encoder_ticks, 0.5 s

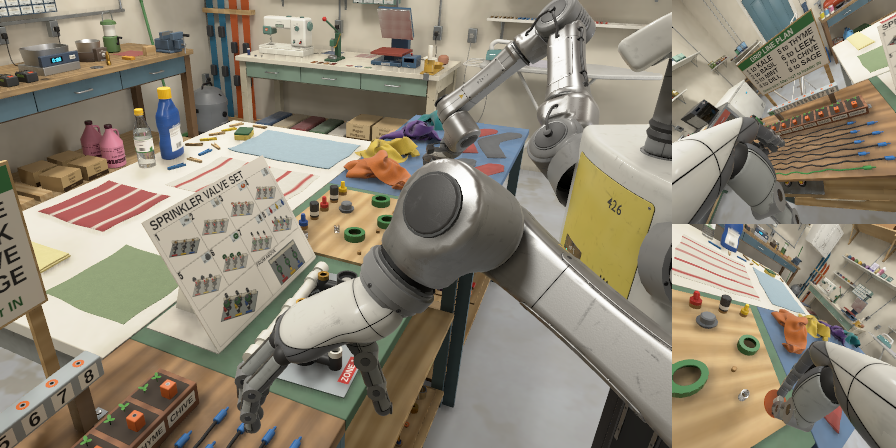R joints 47 132 -96 115 -125 37 -78, 222 -716 948, 0 -1 -100, 25 -97 1, 1, tips 16 38 134, 18 61 135, 7 48 68, -11 46 60. L joints 57 86 -32 133 76 -84 61, 559 334 1179, 0 0 -100, -100 0 0, 104, tips 9 10 133, 25 -112 135, 7 -113 135, -11 -113 131. Torso joints 731. Base. Camera 560 716 1567, -4 -89 -46, -100 4 1
2581,3553,960,3354,625,2470,1161,1,16,38,134,18,61,135,7,48,68,-11,46,60,2694,3029,1679,3556,2908,1093,2744,104,9,10,133,25,-112,135,7,-113,135,-11,-113,131,731,0,0,2048

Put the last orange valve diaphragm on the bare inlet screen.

2636,3503,1057,3507,581,2638,1203,0,17,49,131,19,50,132,7,48,68,-11,46,60,2694,3029,1679,3556,2908,1094,2744,104,9,10,133,25,-112,135,7,-113,135,-11,-113,131,731,0,0,2048
